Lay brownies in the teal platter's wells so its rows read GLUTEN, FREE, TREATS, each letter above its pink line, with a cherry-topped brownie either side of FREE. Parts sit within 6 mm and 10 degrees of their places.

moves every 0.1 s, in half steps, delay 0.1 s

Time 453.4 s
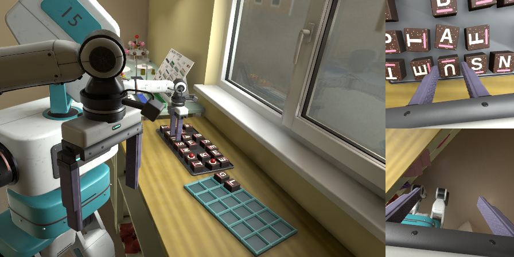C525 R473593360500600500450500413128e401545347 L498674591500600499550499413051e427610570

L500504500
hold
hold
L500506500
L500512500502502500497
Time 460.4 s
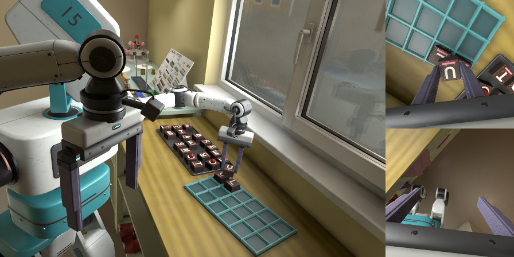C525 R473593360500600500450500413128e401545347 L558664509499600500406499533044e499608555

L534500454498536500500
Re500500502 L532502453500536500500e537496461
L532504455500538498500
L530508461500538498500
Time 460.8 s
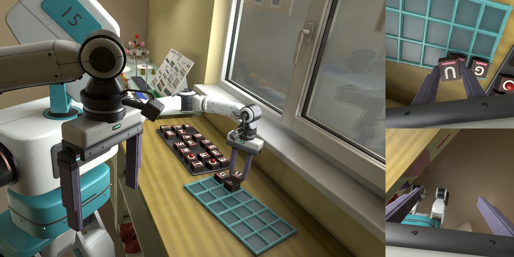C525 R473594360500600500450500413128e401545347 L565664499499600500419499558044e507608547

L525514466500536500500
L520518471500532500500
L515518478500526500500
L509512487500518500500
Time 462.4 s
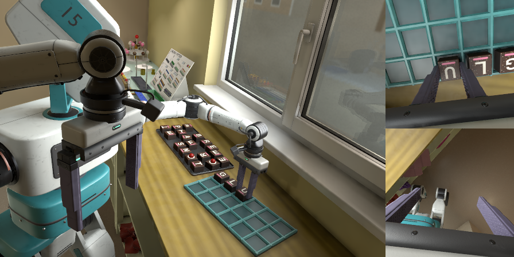C525 R473594360500600500450500413128e401545347 L571677491500600500441500581044e513611539

hold
hold
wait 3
L500492500
L500480500
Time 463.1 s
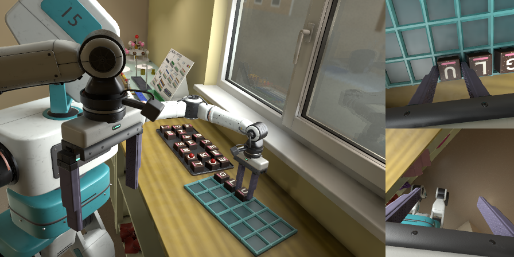C525 R473594360500600500450500413128e401545347 L571677491500600500441500581051e513611539

L498464502
L495454505498496500505
L487456514500488500500
L479464522500478500500
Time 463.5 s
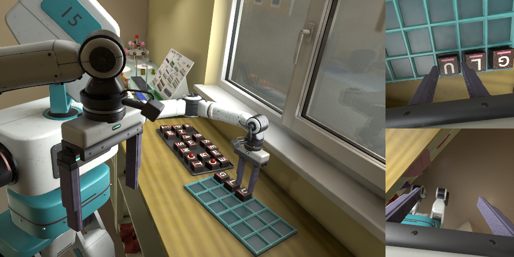C525 R473594360500600500450500413128e401545347 L570669492500600499439501580054e513610540

L467476532500470500500
L456486544500466502500
L451494549500464502500
L449498549500464502500
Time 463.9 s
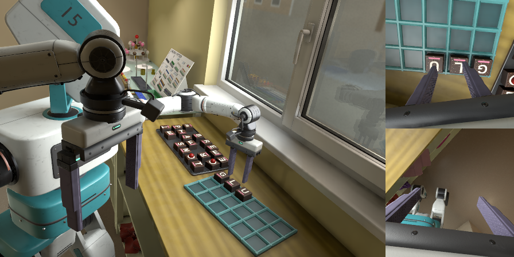C525 R473594360500600500450500413128e401545347 L562664499500600499423501564056e507608547

L449500549500464500500
L449502549500464500500
L449502551500464502500
L451500551500464502500
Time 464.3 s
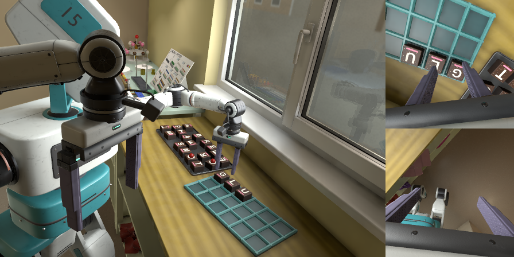C525 R473594360500600500450500413128e401545347 L551664510501600499408501540056e495608558

L451500549500464502500
L449500549500464502500
L449500551500464502500e439500530
L451500549500464500500e438504526
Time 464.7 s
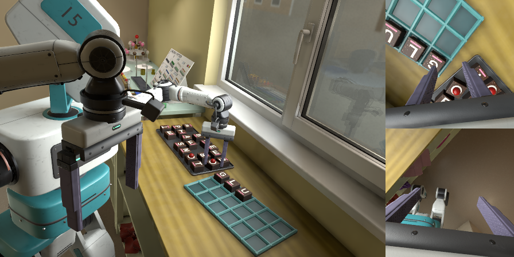C525 R473594360500600500450500413128e401545347 L540664521501600499401501514056e482606566

L452504547500464500500e436504522
L454510544500464502500
L462518537500464502500
L472524529502464502500
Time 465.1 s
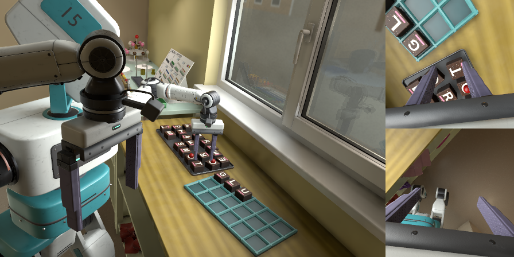C525 R473594360500600500450500413128e401545347 L530666531501600499401501486056e467607571

L480530520502468500500
L487534512500476500500
L494530507500486500500
L500524502500494500500
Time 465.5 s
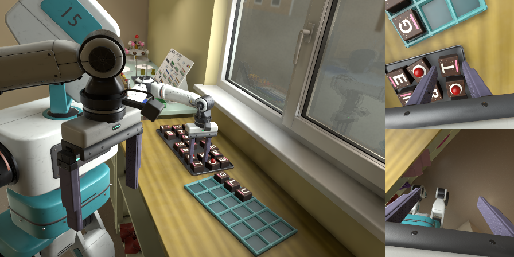C525 R473593360500600500450500413128e401545347 L526673535500600500407500464056e460606572

L500516500500498500500
L500510500
L500504500
hold
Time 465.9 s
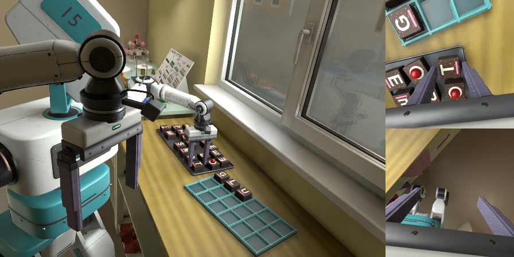C525 R473593360500600500450500413128e401545347 L526676535500600500407500464056e460605572

hold
L502504498
L502510498500500500492
L502512500
L500510500
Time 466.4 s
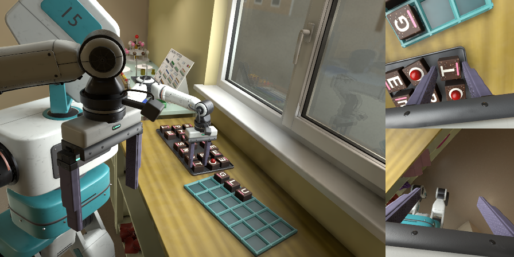C525 R473594360500600500450500413128e401545347 L526677535500600500407500464056e461605572

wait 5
L500500500500500500497
hold
L500500500500500500496
hold
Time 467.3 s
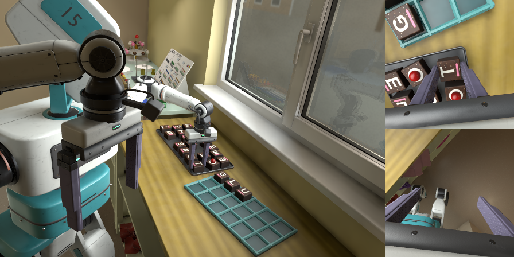C525 R473594360500600500450500413128e401545347 L526678535500600500407500464048e461605572

hold
hold
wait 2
L500490500
L500478500500500502500e502508500
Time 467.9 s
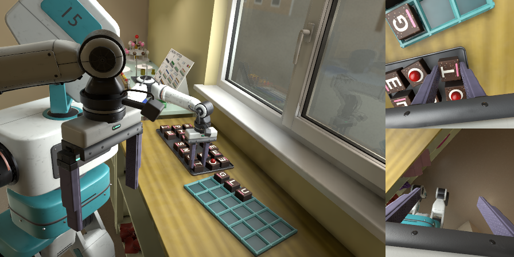C525 R473594360500600500450500413128e401545347 L526678535500600500407500464045e461605572

L500462500
L502450498
L507452493500498500500
L516460483500496500500
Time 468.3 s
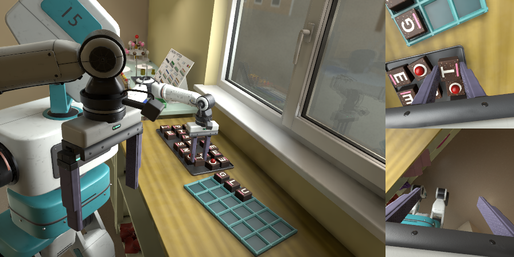C525 R473593360500600500450500413128e401545347 L526669535500600500407500463045e461606572

L532474466500496500500
L545484450500494500500
L558492438500492500500
L565498432502492500500
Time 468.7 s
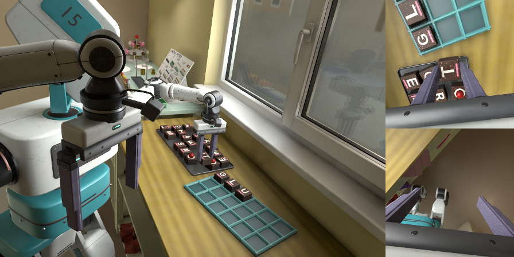C525 R473594360500600500450500413128e401545347 L534664526500600499409500460045e471606570

L568500428500492500500
L568500426500492500500
L570500427500492498500
L570500427500492498500
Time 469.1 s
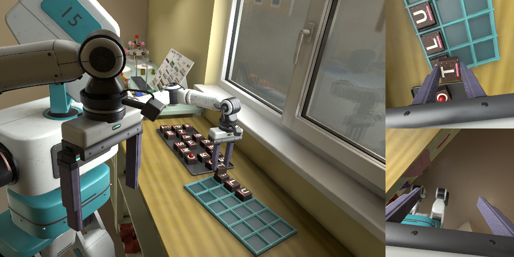C525 R473593360500600500450500413128e401545347 L549664510499600500411499454045e491607561

L568500426500492498500e572500437
L568500428500492498500e567496434
L568500428498492498500e562498429
L568504428498492498500e558502424
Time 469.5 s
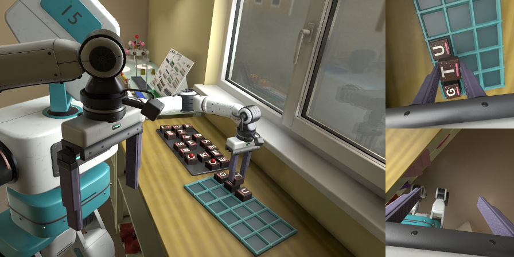C525 R473594360500600500450500413128e401544347 L564664494499600500414499448045e508608546

L562510435500492498500e547502428
L554514444500492498500e538500432
L542516455500494498500
L531516468500494498500
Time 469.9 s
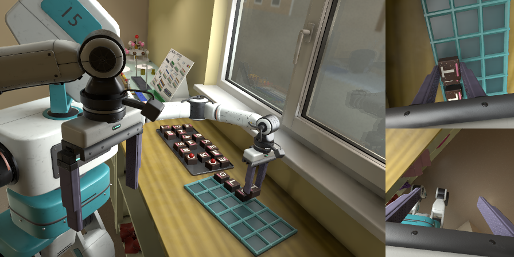C525 R473593360500600500450500413128e401545347 L578667480499600500418499443045e520608527

L518514483
L510508492
hold
hold
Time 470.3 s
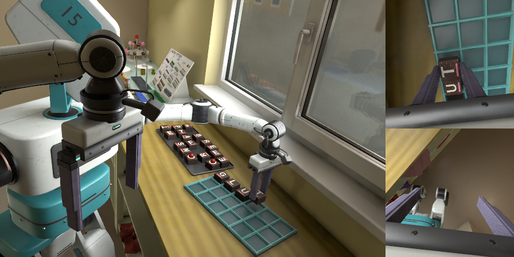C525 R473593360500600500450500413128e401545347 L580669477499600500419500442045e522609523

L500500500
hold
L500502500
L498510502498500500500
L498520502
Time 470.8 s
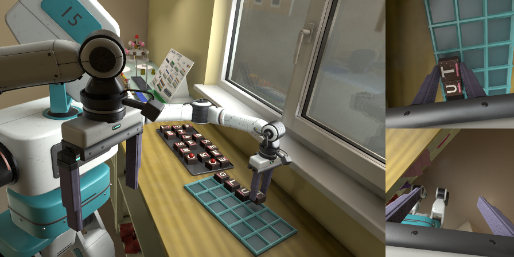C525 R473594360500600500450500413128e401545347 L580669477500600500419500442045e522609523

L498530502
L500536500
L500528500
L500516500500500500506
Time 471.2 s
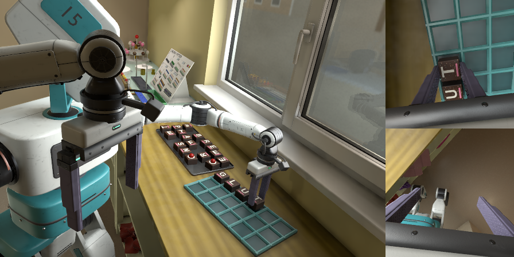C525 R473594360500600500450500413128e401545347 L580676477500600500419500442045e521611524

L500506500
hold
hold
hold
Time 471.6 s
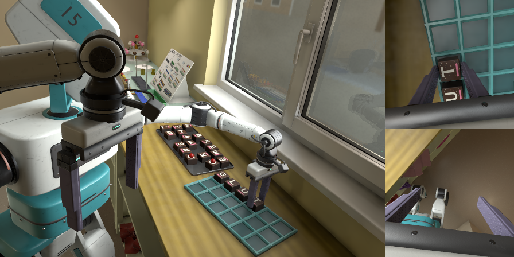C525 R473594360500600500450500413128e401545347 L580677477500600500419500442051e521612524

L500500500
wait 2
L500492500
L500480500500500498500
L500464502
L498456510500500500505
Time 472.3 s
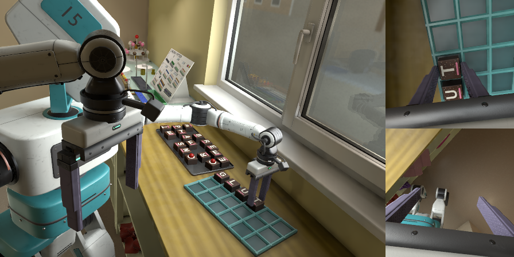C525 R473594360500600500450500413128e401545347 L580674477501600500419500442051e521611524

L490456527
L483464543
L476476567500502500500
L470486586
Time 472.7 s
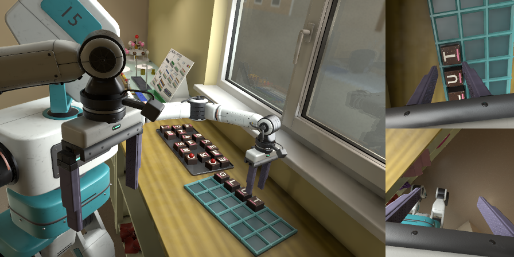C525 R473594360500600500450500413128e401545347 L577666484501600500419500442056e519608529

L466494597500502502500
L465498599
L465500599500502500500
L465500599500502500500
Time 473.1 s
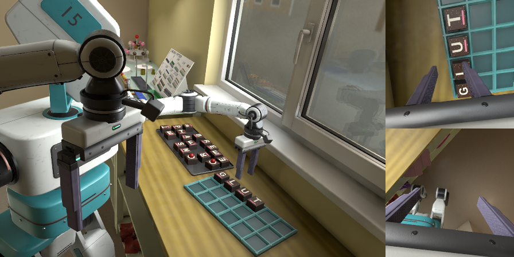C525 R473594360500600500450500413128e401545347 L570664506501600499418500443056e509608545

L465500599
L465500599502502502500
L465500601502504500500
L465500601
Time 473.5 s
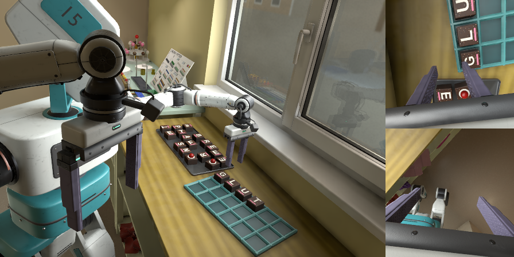C525 R473594360500600500450500413128e401545347 L563664527501600500417500445056e496607557

L465500599500502502500
L465500599500502502500
L465500599e448500526
L465502599502502500500e452504523
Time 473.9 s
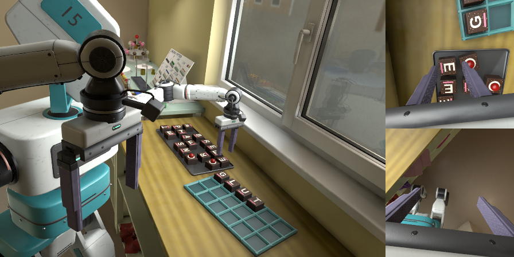C525 R473594360500600500450500413128e401545347 L555664549500600499416500446056e483606565

L468506596
L469510590500502500500
L474518576500502500500
L480524559502502500500
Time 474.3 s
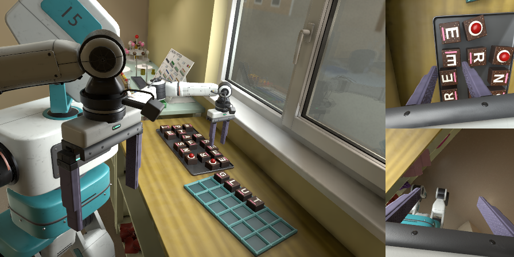C525 R473593360500600500450500413128e401545347 L548666569501600499415500447056e474606569

L486530538502502500500
L493532523
L496530511
L499524504
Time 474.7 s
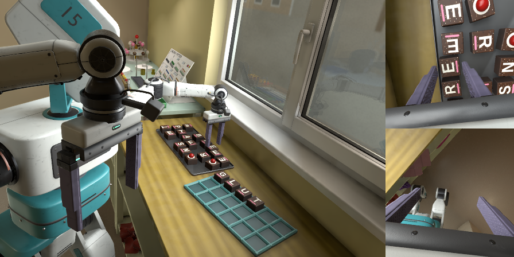C525 R473594360500600500450500413128e401545347 L545672577500600499414500448056e470606570

L500516500
L500510498
hold
hold
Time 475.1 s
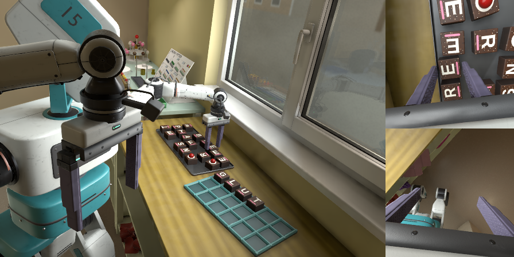C525 R473594360500600500450500413128e401545347 L545676577500600500414500448056e470606570

hold
L502504500
L502510500500502500493
L500512500
L500508500
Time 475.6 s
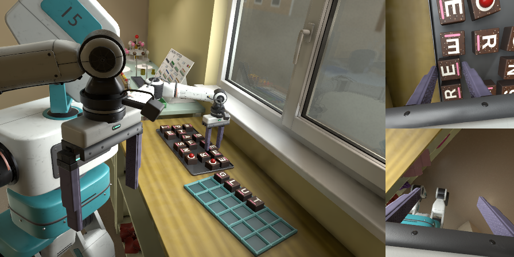C525 R473594360500600500450500413128e401545347 L545677577500600500414500449056e470606570

hold
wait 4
L500500500500500500497
hold
L500500500500500500496
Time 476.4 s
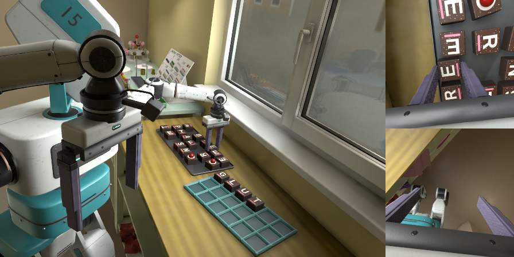C525 R473594360500600500450500413128e401545347 L545678577500600500414500449049e470606570

hold
hold
hold
L500492500
L500478500e500508502
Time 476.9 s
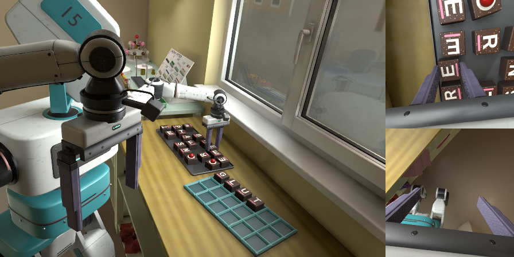C525 R473594360500600500450500413128e401545347 L545678577500600500414500449045e470606570

L500462500
L500450498
L502452488
L509460475
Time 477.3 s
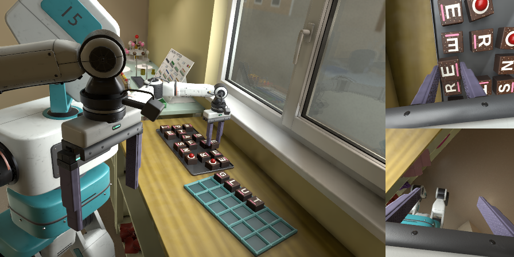C525 R473593360500600500450500413128e401545347 L545669577500600500414500449045e470606570

L520472453500498500500
L526484432
L534492413502498500500
L538498404
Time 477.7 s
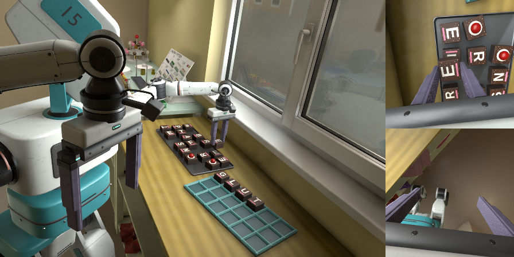C525 R473593360500600500450500413128e401545347 L551664562501600500415501448045e476606568

L539500400500498502500
L539500398
L539500398498498500500
L539500400
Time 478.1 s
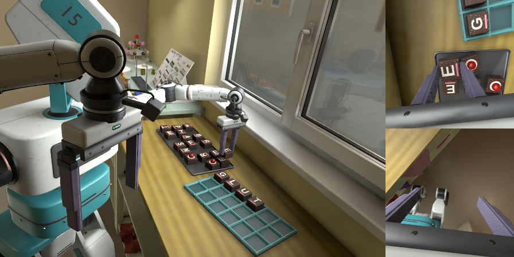C525 R473594360500600500450500413128e401545347 L560664540500600500415500447045e489607562

L541500400500498500500
L541500398500496500500
L539500398
L539498400
